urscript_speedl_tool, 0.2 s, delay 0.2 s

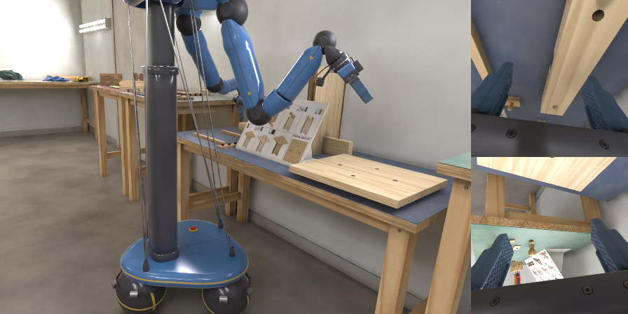R 428 74 1103, 64 74 -21, 29 2 96, 94. L 89 284 2069, 22 92 -32, 83 0 56, 84. Base. Camera 1089, 1 26 97, 100 -4 0

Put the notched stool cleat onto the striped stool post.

speedl(in_tool([0.000, 0.000, 0.000, 0.00, 0.00, 0.00]), a=5) # right
rq_move(0) # right
speedl(in_tool([0.022, 0.083, 0.064, -0.01, 0.00, -0.04]), a=5) # left
rq_move(27) # left
set_base([0.000, 0.000, 0.00])
